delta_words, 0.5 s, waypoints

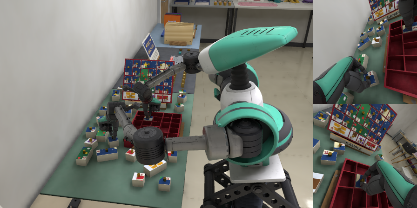R -40 770 1347, -5 100 2, 47 1 88, 1, tips 15 36 124, 16 60 125, 7 44 67, -10 42 60, -21 41 54. L -202 771 1170, 0 100 0, 51 0 -86, 10, tips 15 -29 124, 15 -64 125, 7 -44 75, -10 -40 66, -22 -39 59. Base. Camera 826, 0 46 89, 100 0 0

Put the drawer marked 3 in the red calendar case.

R left 1 down 4 tipaway 1 tipright 1 close 1t500502499i500498499m500500501r500499501l500500500 L down 3 open 1t500500500i500500500m500500500r500500500l500500500 B500500500
